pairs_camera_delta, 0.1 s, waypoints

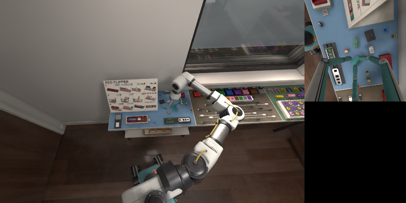R 170 30 1049, 0 50 86, 61 -69 40, 27, tips 0 -20 199, 18 10 200, -17 9 199. Base. Head -22 60. Camera 1010, 0 -49 -87

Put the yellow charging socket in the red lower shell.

position x=+71 y=-19 z=+11 rotation rx=+0.2 ry=+7.1 rz=+12.1 grip=+1 thumb thumb_x=+0 thumb_y=+0 thumb_z=+0 index index_x=+0 index_y=+0 index_z=+0 middle middle_x=+0 middle_y=+0 middle_z=+0 | base forward=+0 left=+0 turn_left=+0.0 | head pan=+0.5 tilt=+0.1
